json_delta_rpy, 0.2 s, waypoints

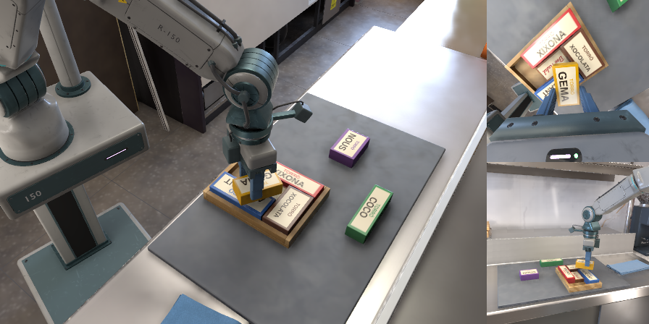R 525 246 100, 1 -1 -100, 95 -33 1, 44. Camera 911 -83 680, -54 44 -72, 64 77 -1

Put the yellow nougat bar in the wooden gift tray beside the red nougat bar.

{"arm": {"position": {"x": -40.2, "y": 23.7, "z": -2.5}, "rotation": {"roll": -0.1, "pitch": 0.6, "yaw": 17.2}, "grip": 0.31}}
